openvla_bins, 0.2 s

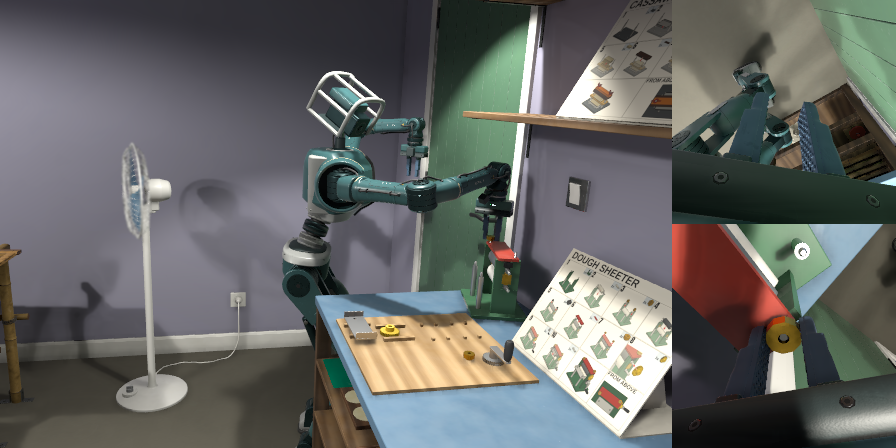R 500 39 1754, -4 97 23, -88 -15 45, 26. L 330 -218 2343, -4 97 23, 82 17 -54, 27. Base. Camera 630, 4 -97 -23

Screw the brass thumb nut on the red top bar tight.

127 128 128 123 211 148 27 128 128 128 128 128 128 61 128 128 128
